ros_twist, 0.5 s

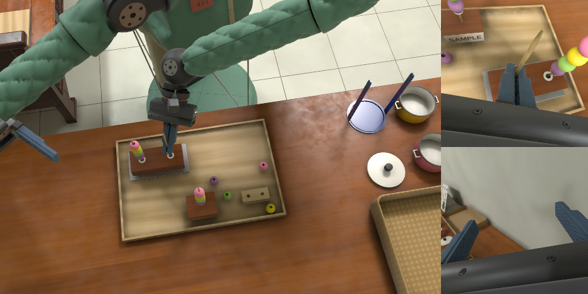R 561 -607 489, 93 37 -7, 38 -92 14, 110. L 457 -354 94, 51 -56 -65, -74 -67 0, 3. Camera 886 -469 1048, -34 22 -91, 56 83 -1

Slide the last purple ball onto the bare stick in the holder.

right_twist: {linear: {x: 0.000, y: 0.000, z: 0.000}, angular: {x: 0.00, y: 0.00, z: 0.00}}
right_gripper: {position: 0.110}
left_twist: {linear: {x: 0.000, y: 0.000, z: 0.000}, angular: {x: 0.00, y: -0.01, z: 0.00}}
left_gripper: {position: 0.041}
